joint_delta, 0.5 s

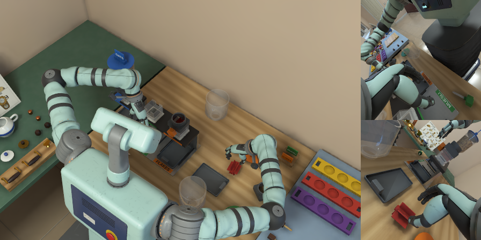R joints 64 56 -49 85 129 -85 -38, 540 -181 84, -1 0 -100, -8 100 0, 42, tips 13 12 104, 18 67 105, 3 67 106. L joints 80 82 -55 124 146 -92 -8, 379 201 220, -11 24 -97, 15 96 22, 47, tips 13 -9 105, 18 -69 105, 4 -69 105. Torso joints 167. Base. Camera -260 -483 1478, 48 35 -80, 58 -81 -1

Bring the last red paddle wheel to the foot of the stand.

R495487501478501494472499t500500500i500499500m500500500 L502499498500501497503499t499500500i500500500m500500500 B500500500
